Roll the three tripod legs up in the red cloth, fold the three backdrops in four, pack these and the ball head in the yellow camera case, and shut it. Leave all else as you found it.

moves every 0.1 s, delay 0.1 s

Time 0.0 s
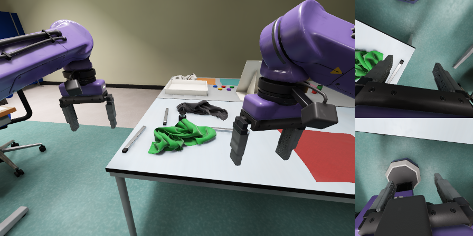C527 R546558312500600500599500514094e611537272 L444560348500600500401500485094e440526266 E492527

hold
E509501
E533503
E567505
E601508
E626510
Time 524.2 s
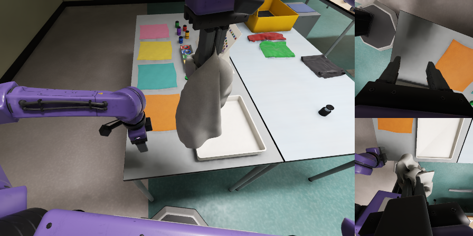C554 R520552321499600500595501533009e588527281 L472633316500600500476500597061e393559293 E506554

L501500500500501500500 B500500425
R501499499 L501500500 B500500421
R501499499 B500500417
B500500414
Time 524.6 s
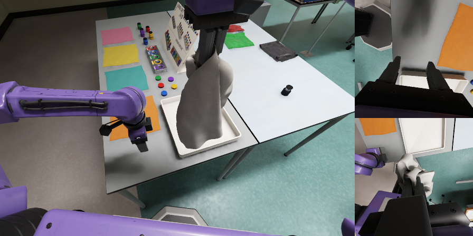C554 R520552321499600500595501532009e588527281 L472633316500600500477500597061e394559293 E506554

B500500413
B500500411
B500500410
B500500409
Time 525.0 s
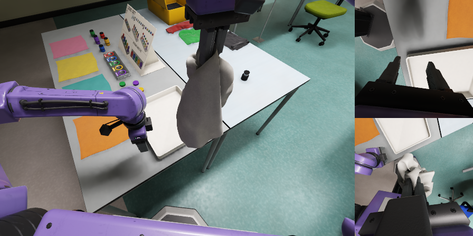C554 R520552321499600500595501532009e588527281 L472633316500600500477500597061e394559293 E506554

B500500409
B500500409
B500500411
B500500413
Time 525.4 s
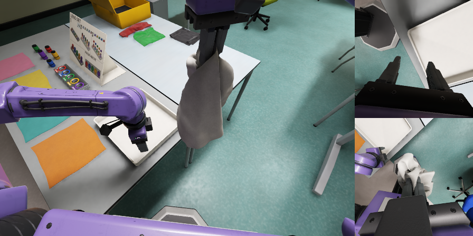C554 R520552321499600500595501532009e588527281 L472633316500600500477500597061e394559293 E506554

B500500415
B500500417
B500500420
B500500424
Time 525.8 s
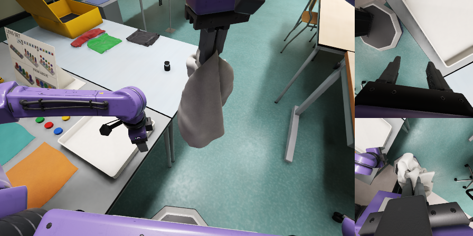C554 R520552321499600500595501532009e588527281 L472633316500600500477500597061e394559293 E506554

B500500429
B500500433
B500500438
B500500443
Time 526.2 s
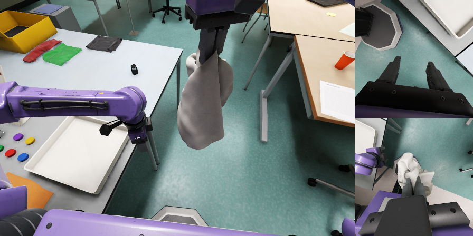C554 R520552321499600500595501532009e587527281 L472633316500600500477500597061e394559294 E506554

B500500450
L499500499 B500500456
R499500500 B500500462
B500500468
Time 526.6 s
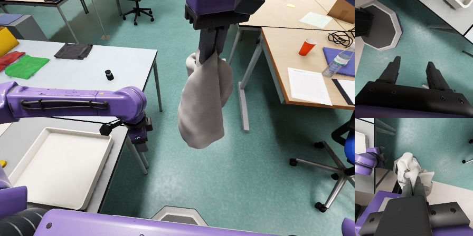C554 R520552321499600500595501532009e587527281 L472633316500600500477500597061e393559294 E506554

B500500475
B500500482
L499500500500499500500 B500500489
R498499500
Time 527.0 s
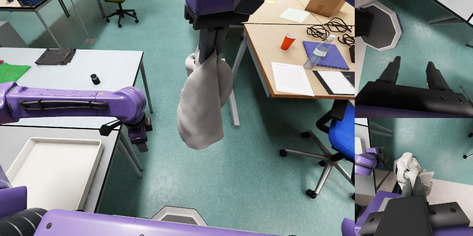C554 R520552321499600500595501532009e587527281 L472633316500600500477500597061e393559293 E506554

Re499502503 B502500499
B506500500
R500500500 B511500500
R501501502500500500500 B516500501
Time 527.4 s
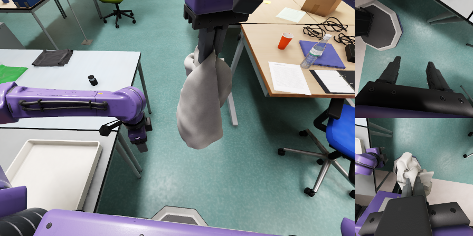C554 R519552321499600500595501532009e587528283 L472633316500600500476500597061e393559294 E506554

R501501502 B520500501
B524500501
B528500500
B533500500
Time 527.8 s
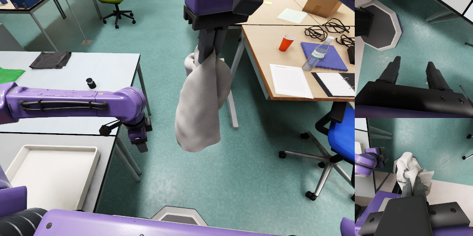C554 R519552321499600500595501532009e587528282 L472634316500600500476500597061e393559293 E506554

B537500500
B541500500
L500500501 B544500500
B548500500
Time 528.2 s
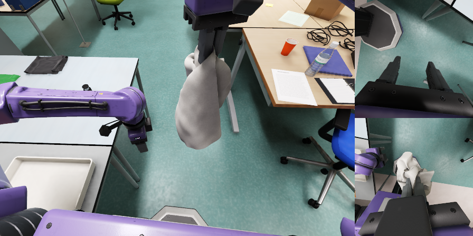C554 R519552321499600500595501532009e587528282 L472633316500600500476500597061e393559294 E506554

B551500501
B555500501
B558500500
B562500500
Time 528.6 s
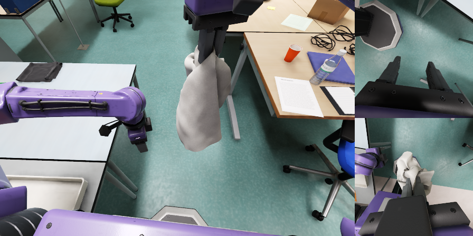C554 R519552321499600500595501532009e587528282 L472633316500600500476500597061e393559294 E506554

B564500500
B567500501
B569500500
B572500500
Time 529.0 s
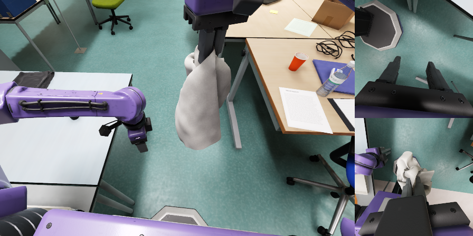C554 R519552321499600500595501532009e587528282 L472633316500600500476500597061e393559293 E506554

B574500500
B576500501
B577500501
B578500501
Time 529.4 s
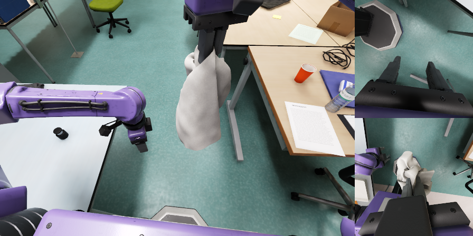C554 R519552321499600500595501532009e587528282 L472633316500600500476500597061e393559293 E506554

B579500500
B580500500
B581500500
B581500501
